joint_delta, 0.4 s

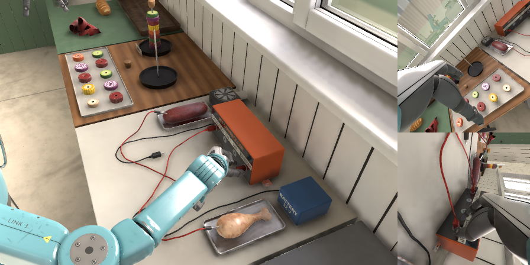R joints 91 43 -77 73 100 -30 -90, 763 -218 60, 78 -3 -63, 4 100 0, 13, tips 15 28 125, 16 68 126, 7 44 66. L joints 45 98 25 117 105 -99 31, 398 405 336, 0 0 -100, -100 0 0, 96, tips 15 12 123, 21 -106 124, 4 -106 125. Torso joints 132. Base. Camera 410 -749 731, 31 69 -65, 91 -41 0

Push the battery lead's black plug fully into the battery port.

R538620447740282522801516t500488500i500510499m499499508 B500500500
